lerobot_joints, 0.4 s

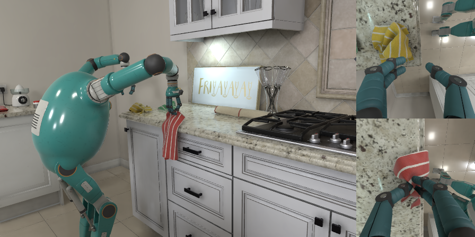R joints 130 95 -103 118 -74 82 42, 426 -326 973, 1 -2 -100, -100 -6 0, 0, tips 0 -11 145, 12 0 146, -12 -1 146. L joints 126 78 -75 119 -63 94 -114, 397 183 1058, 0 -1 -100, -100 8 0, 41, tips 0 30 145, 12 -28 147, -12 -29 146. Torso joints 421. Base. Camera -504 -1621 1242, 58 79 -19, 80 -60 -3
{"right_j1.pos": 129.9, "right_j2.pos": 95.4, "right_j3.pos": -102.9, "right_j4.pos": 118.1, "right_j5.pos": -73.5, "right_j6.pos": 82.5, "right_j7.pos": 41.9, "right_grip.pos": 0, "right_thumb_x.pos": 0.0, "right_thumb_y.pos": -11.4, "right_thumb_z.pos": 145.3, "right_index_x.pos": 11.5, "right_index_y.pos": -0.1, "right_index_z.pos": 146.0, "right_middle_x.pos": -11.5, "right_middle_y.pos": -0.6, "right_middle_z.pos": 145.6, "left_j1.pos": 125.8, "left_j2.pos": 78.1, "left_j3.pos": -75.4, "left_j4.pos": 119.4, "left_j5.pos": -63.0, "left_j6.pos": 94.1, "left_j7.pos": -114.1, "left_grip.pos": 32, "left_thumb_x.pos": 0.0, "left_thumb_y.pos": 29.5, "left_thumb_z.pos": 145.4, "left_index_x.pos": 11.5, "left_index_y.pos": -28.2, "left_index_z.pos": 146.5, "left_middle_x.pos": -11.5, "left_middle_y.pos": -28.5, "left_middle_z.pos": 146.4, "t1.pos": 420.6, "forward.pos": 0.0, "left.pos": 0.0, "turn_left.pos": 0.0}

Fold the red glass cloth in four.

{"right_j1.pos": 127.6, "right_j2.pos": 90.2, "right_j3.pos": -101.9, "right_j4.pos": 110.3, "right_j5.pos": -73.9, "right_j6.pos": 80.8, "right_j7.pos": 39.2, "right_grip.pos": 0, "right_thumb_x.pos": 0.0, "right_thumb_y.pos": 15.4, "right_thumb_z.pos": 130.0, "right_index_x.pos": 11.5, "right_index_y.pos": -19.8, "right_index_z.pos": 134.5, "right_middle_x.pos": -11.5, "right_middle_y.pos": -18.2, "right_middle_z.pos": 135.3, "left_j1.pos": 125.8, "left_j2.pos": 78.1, "left_j3.pos": -75.4, "left_j4.pos": 119.4, "left_j5.pos": -63.0, "left_j6.pos": 94.1, "left_j7.pos": -114.1, "left_grip.pos": 32, "left_thumb_x.pos": 0.0, "left_thumb_y.pos": 29.3, "left_thumb_z.pos": 144.9, "left_index_x.pos": 11.5, "left_index_y.pos": -28.3, "left_index_z.pos": 146.5, "left_middle_x.pos": -11.5, "left_middle_y.pos": -28.6, "left_middle_z.pos": 146.4, "t1.pos": 420.6, "forward.pos": 0.2, "left.pos": 0.0, "turn_left.pos": 0.0}
